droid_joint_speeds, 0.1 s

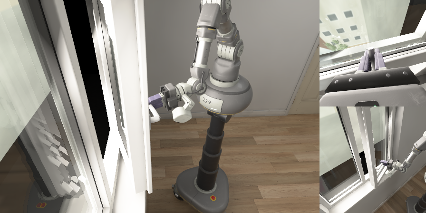R joints -3 37 8 120 -141 65 72, 635 -25 1446, 89 -42 -17, -15 7 -99, 17. Torso joints 528. Camera 1097 475 1933, -59 -55 -59, -68 73 -1

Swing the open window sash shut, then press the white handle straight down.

[-0.05, 0.40, -0.08, -0.98, 0.82, -0.17, -0.63, 1.00, 0.000]
